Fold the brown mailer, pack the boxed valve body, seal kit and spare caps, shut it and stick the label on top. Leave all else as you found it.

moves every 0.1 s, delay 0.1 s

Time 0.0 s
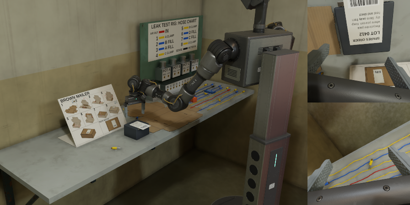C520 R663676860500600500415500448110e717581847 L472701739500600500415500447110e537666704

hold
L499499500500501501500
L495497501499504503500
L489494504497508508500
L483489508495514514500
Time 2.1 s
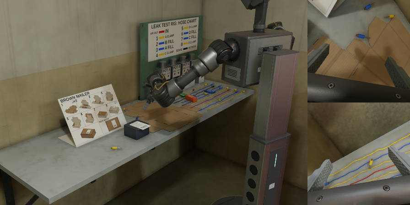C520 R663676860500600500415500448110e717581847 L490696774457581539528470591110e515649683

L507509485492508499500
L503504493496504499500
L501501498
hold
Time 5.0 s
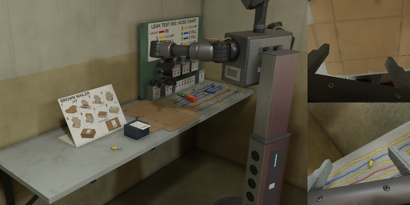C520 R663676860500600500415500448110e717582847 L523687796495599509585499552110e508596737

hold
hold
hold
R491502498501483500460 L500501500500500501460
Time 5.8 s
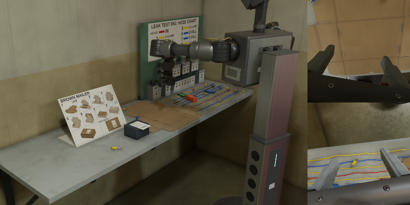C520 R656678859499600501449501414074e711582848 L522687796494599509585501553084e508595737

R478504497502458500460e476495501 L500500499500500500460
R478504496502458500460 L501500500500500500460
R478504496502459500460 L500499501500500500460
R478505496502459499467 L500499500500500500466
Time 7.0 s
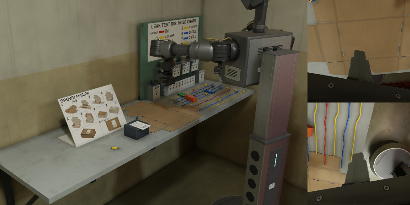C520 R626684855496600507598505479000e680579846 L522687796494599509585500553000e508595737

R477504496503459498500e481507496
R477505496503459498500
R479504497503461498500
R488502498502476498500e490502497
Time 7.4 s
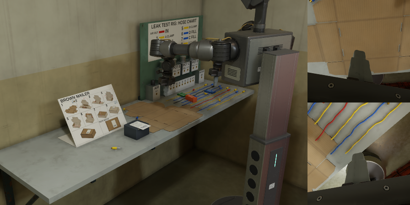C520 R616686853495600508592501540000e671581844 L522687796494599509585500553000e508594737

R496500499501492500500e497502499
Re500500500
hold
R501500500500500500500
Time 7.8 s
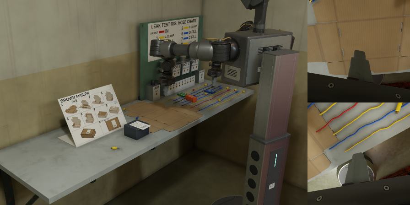C520 R614686853495599509585500553000e668581843 L522687796494599509585500553000e508595737

R500500500
B504500504
B514500516
B528501532
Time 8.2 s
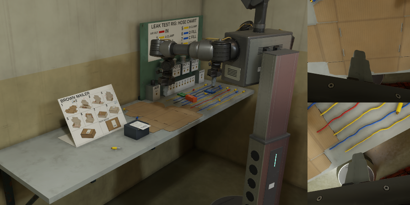C520 R613686853494599509585500553000e667581844 L521686796494599509585501553000e508595737

R496502502 L496503502 B541502546
R493503503 B549502554
L495504501 B552503558
R498501500 L498501499 B548503555
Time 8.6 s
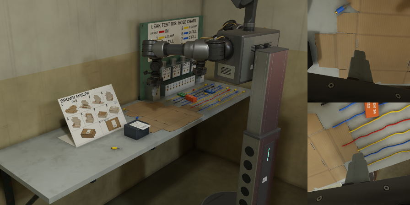C520 R580687862493599508576500565000e640581858 L498687791493599508576501565000e496595732

B541502546
L505496497 B530501532
R505497498 B515500517
R506498500 L505497501
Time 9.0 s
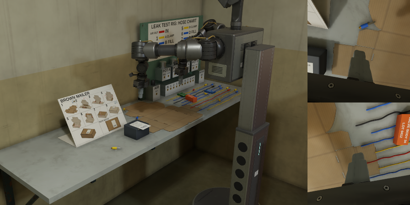C520 R551687864493600507567500574000e608581869 L479687784492599507567500574000e483595724

hold
hold
hold
R497501500 L497502500
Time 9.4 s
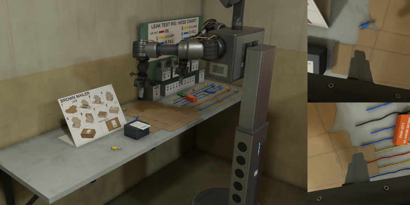C520 R553686864492599507567500574000e606581870 L480686784491599507567501574000e482595724

hold
hold
hold
hold
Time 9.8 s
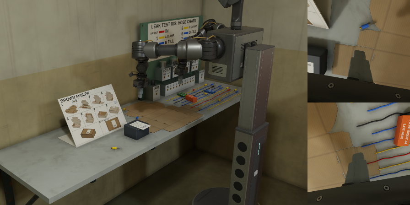C520 R552687864492599507567500574000e606581870 L479687784492599507567500574000e482595723

hold
R499503500 L499503500
R499509500e500509500 L499510500e500509500
R500517500e500517500 L500517500e500518500
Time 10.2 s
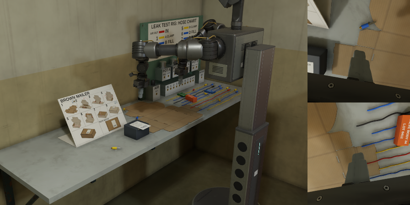C520 R552687864492599507567500574000e606582870 L479688784492599507567500574000e482595723

R501523500e500523500 L501523500e500523500
R500525500e500524500 L500525500e500523500
R500526500e499525500 L500526500e500525500
R500521500e500521500 L500521500e500522500
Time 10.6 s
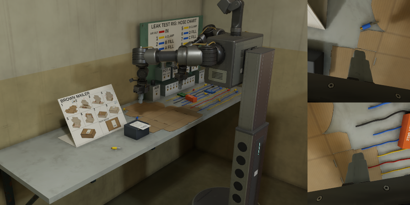C520 R552698864492599507567500574000e606591870 L479698784492599507567501574000e482604724

R500520500e500520500 L500519500e500520500
R500520500e500520500 L500519500e500520500
R501520500e500520500 L501520500e500520500
R501518500e501519500 L501518500e500518500
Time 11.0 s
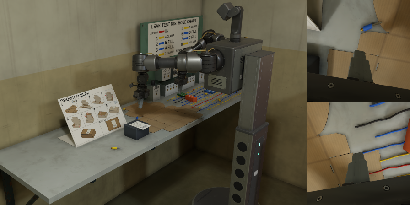C520 R552707864492599507567500574000e606600870 L479707784492599507567500574000e482613724

R500511500e501514501 L500511500e499514499
L500504500
hold
hold
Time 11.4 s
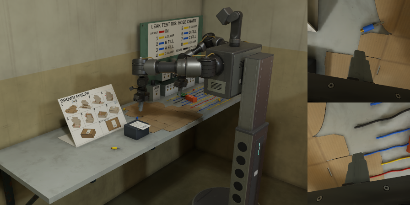C520 R552711864492599507567500574000e606606870 L479711784492599507567500574000e482619723

hold
R500501500
R497505500 L498505498
R488518498500498500500 L493517494500498500500
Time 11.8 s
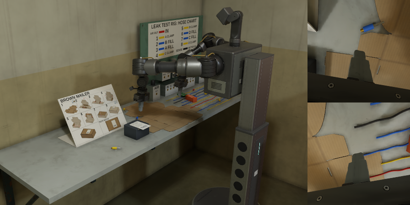C520 R552711864492599507567500574000e606606870 L479711784492599507567500574000e482619723

R483529497500497500500 L490528491500497499500
R487533498 L492532493
R495527499e496526496 L497527498
R501515500e503518501 L501514500
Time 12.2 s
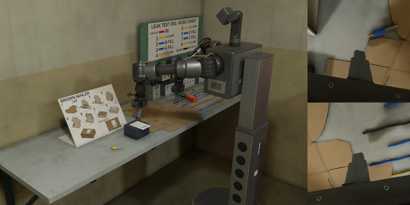C520 R546723863493600507565500576000e601614866 L476723781493600506565500576000e483625722

hold
hold
hold
hold
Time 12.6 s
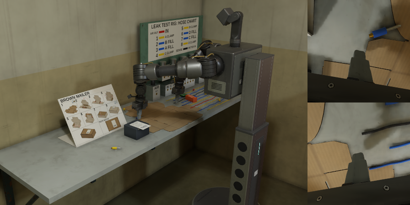C520 R547725863492599507565500576000e601619866 L476725781492599507565500576000e483628723

L500501500
R500501501
R500500500
hold
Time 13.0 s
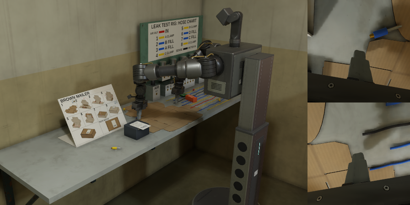C520 R547725864492599507565500576000e601619866 L476725781492599507565500576000e483628723

R499500499
hold
hold
R501501500 L500501500
R500504500 L501504500
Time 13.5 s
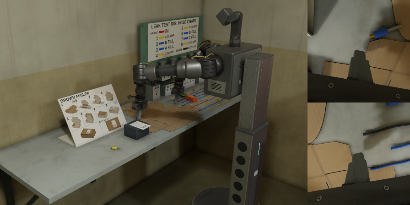C520 R546725863492599507565500576000e601619866 L476725781492599507565500576000e483628723

R500505499 L501506500
R500506499 L500505500
R500505499 L500505500
R500505499 L501505500
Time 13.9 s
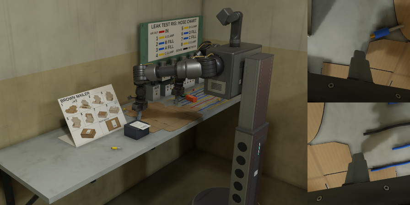C520 R547727863492599507565500576000e601621865 L476727781492600506565500576000e483629723

R500505500 L501505500
R500506500 L501505499
R500505500 L500506499
R500505500 L500506500
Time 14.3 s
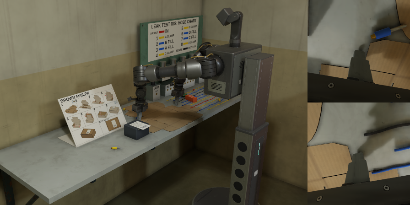C520 R546730863492599507565500576000e600623865 L477729781492599507565500576000e484631723

R500505500 L501505500
R500505500 L500504500
R500500500 L500499500
hold
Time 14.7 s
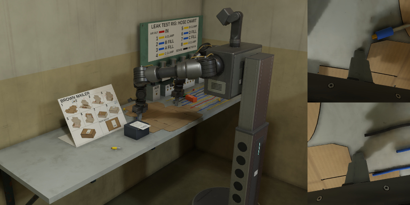C520 R546731863492599507565500576000e600624864 L477731781492599507565500576000e484632723

hold
hold
hold
hold
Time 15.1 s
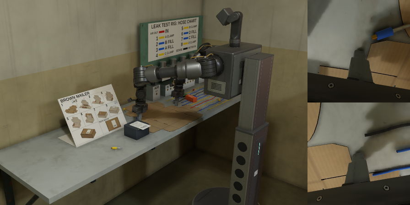C520 R546731863492599507565500576000e600624864 L477731781492599507565500576000e484632723

R501500502 L501500503
R502500503 L503500506
R504500504 L505500507500500501500
R505500505 L506500507
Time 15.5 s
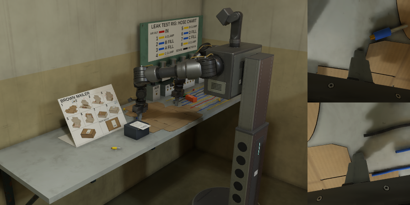C520 R547731863492599507565500576000e601624865 L477731782492599507565500576000e485632724

R505500506 L507500508
R506500507 L507500509
R506500507 L507500509
R507500507 L507500508
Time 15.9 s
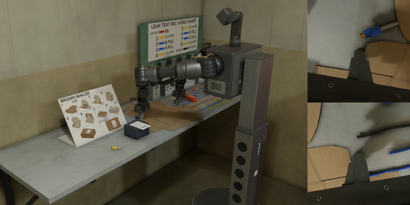C520 R549731866492599507565500576000e602623866 L480731785492599507565501576000e486633728

R507500507 L508500509
R506500507 L508500508
L505500505
R501500501
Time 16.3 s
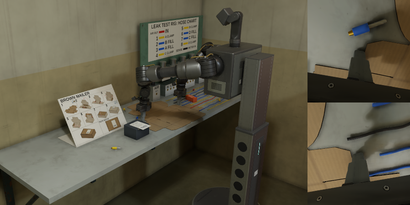C520 R552731869492599507565500576000e605623868 L483731789491599507565501576000e487633731

L500500500
hold
hold
hold
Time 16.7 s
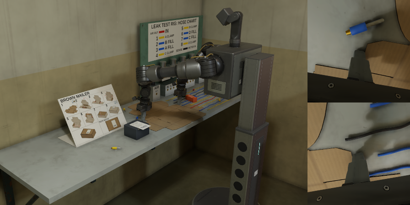C520 R552731869492599507565500576000e605623869 L484731789492599507565500576000e487633731

R501500500
hold
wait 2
R503500496500501500500 L500500500500501500500
R505501492500502500500 L500501501501502499500
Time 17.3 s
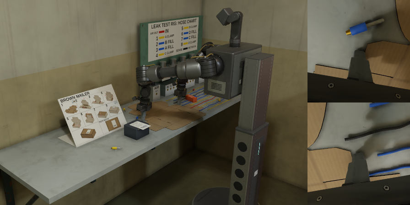C520 R552731869492599507565500576000e606623869 L484731789492599507565500576000e487633731

R502501491e502506501 L502501503
R498501492e499509499 L504500505500501500500
R496500495500500500500e500506499 L504499504
R496497495 L504497505
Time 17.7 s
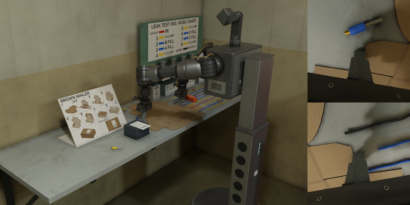C520 R553731867493599508567499574000e607624869 L484731790492599507566500575000e487633732

R496493495498500503500 L504492505503500499500
R495487494497500505500 L505487505505501498500
R493483493498499505500 L507483507506501498500
R492481491498499505500 L508481508506500499500
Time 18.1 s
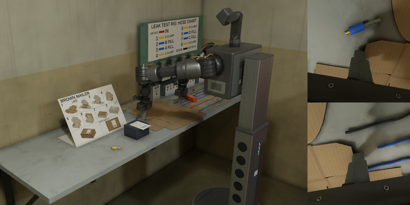C520 R553728866491599507567501574000e609623871 L484728790492599509567499575000e486632730

R490481490497499507500 L509481511507501498500
R490484491496499507500 L508484510507501497500
R501497502498499502500 L498498498502500499500
R512511514501500496500 L487512486496500501500
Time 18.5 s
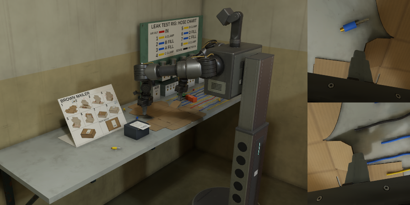C520 R551720864484599505566507574000e612619874 L486720792493598516567492574000e484628726

R511512514502500496500 L487512486495500501500
R504504506
hold
R501498499500500500500
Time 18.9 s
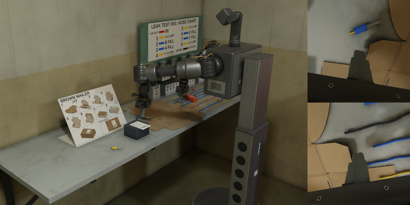C520 R554724868488599506566503575000e613621874 L482724788493599512567496574000e484629725

hold
hold
R499500501
R499500501
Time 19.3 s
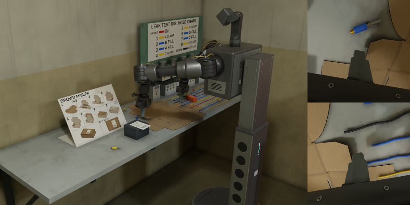C520 R555724868488599506566503575000e613620874 L482724788492599512567496574000e484629725

hold
hold
hold
R500508499 L500509501
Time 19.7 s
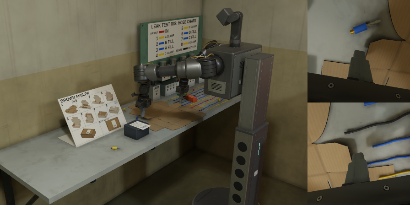C520 R555724868488599506566503575000e613620874 L482724788492599512567496574000e484629725

R500516498500501499500e493509495 L501516501499500499500
R499516496500501498500e490509493 L503516503498500500500
R496509494501500498500e488505492 L505510506498500501500
R495499494502500499500 L506499506499500502500
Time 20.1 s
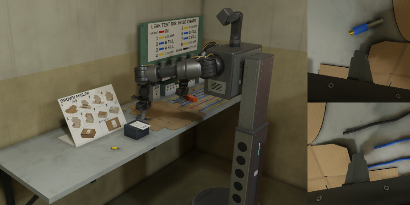C520 R554729867489599506567502574000e611623872 L483729789493599510567497574000e486632728

R495490493502500500500 L507489506
R493483491500500503500 L508482508503501500500
R490479489497499507500 L510479511507501498500
R488481486493499511500 L512481513511501495500
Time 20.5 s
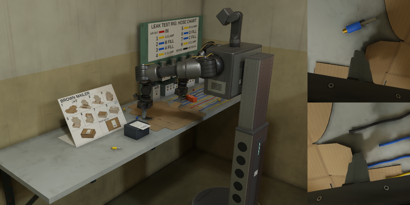C520 R552725865489599509567501574000e608621871 L485725791491599510567498574000e486630730

R486484483490498513500 L515484516514501491500
R482487479488498514500 L518487520516501490500
R479491477490499514500 L520490522515501492500e497507485
R476497475498500509500 L523497525509501499500e503505507
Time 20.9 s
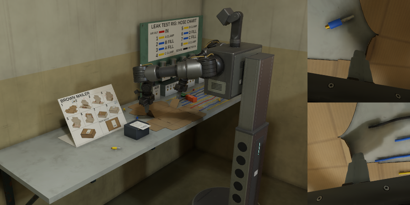C520 R546718859472596496564521574000e617620876 L491718798501596529567478571000e483630721

R475505473506501503500 L526505528502499506500
R475514472509501500500 L525514527499498509500
R478521476509501500500 L521521524499499508500
R483523481506501500500 L517524519500499505500
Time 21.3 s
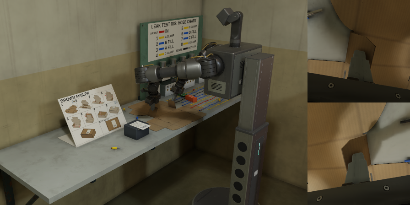C520 R536720847465594501563523574000e609624871 L501719809496594535567477570000e487633730

R488521486 L513521513
R494513493 L507512506501500501500
L503504502
R500501499500500501500
